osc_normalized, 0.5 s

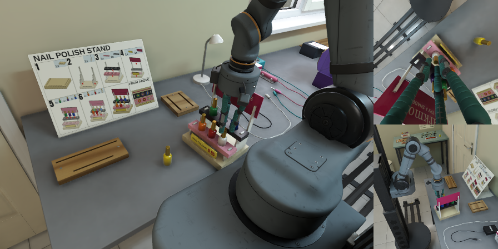R 339 -173 137, 1 0 -100, -14 99 -1, 24. Base. Camera -16 258 582, 61 -47 -64, -56 -82 8

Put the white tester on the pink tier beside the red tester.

[-0.021, 0.113, 0.404, -0.001, -0.003, -0.013, 0.22, 0.000, 0.000, 0.000]
